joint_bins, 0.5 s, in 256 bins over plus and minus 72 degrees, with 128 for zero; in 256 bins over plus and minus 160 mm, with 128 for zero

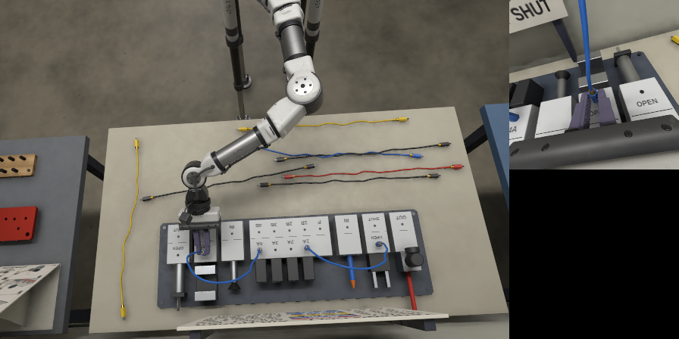R joints -14 89 103 79 145 63 -85, 960 -251 82, 82 0 -57, -1 -100 -1, 14. Torso joints 618. Base. Camera 1089 -66 1110, -33 -3 -94, 5 100 -4

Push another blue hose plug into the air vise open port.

129 125 130 126 132 126 126 0 128 128 128 128
